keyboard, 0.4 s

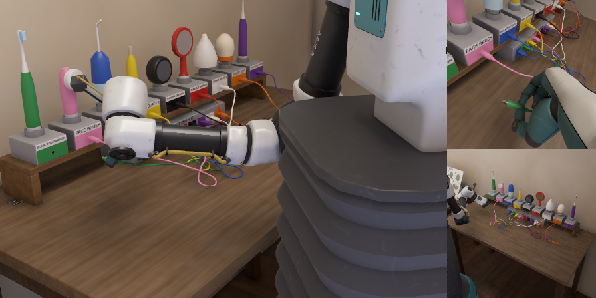R -220 440 1015, -39 91 15, 36 0 93, 1, tips 18 33 107, 19 53 110, 7 45 62, -10 44 56, -22 42 51. Base. Camera 533, 0 38 93, 100 1 0

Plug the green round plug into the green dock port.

> a58 r4 s3 k1 e13 l2 x1
